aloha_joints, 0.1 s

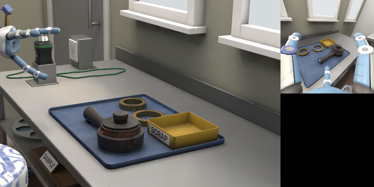R joints -87 37 -19 105 -61 96 -107, 379 262 221, 71 -70 -7, -66 -64 -40, 142, tips 0 -82 147, 71 41 147, -71 41 147. Torso joints 470. Camera -73 -945 481, 51 81 -30, 85 -53 1
[-1.512, 0.638, -0.324, 1.834, -1.058, 1.667, -1.861, 1.00, 0.000, -0.082, 0.147, 0.071, 0.041, 0.147, -0.071, 0.041, 0.147, 0.470]

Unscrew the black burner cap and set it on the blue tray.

[-1.512, 0.639, -0.324, 1.833, -1.058, 1.667, -1.861, 1.00, 0.000, -0.082, 0.147, 0.071, 0.041, 0.147, -0.071, 0.041, 0.147, 0.470]
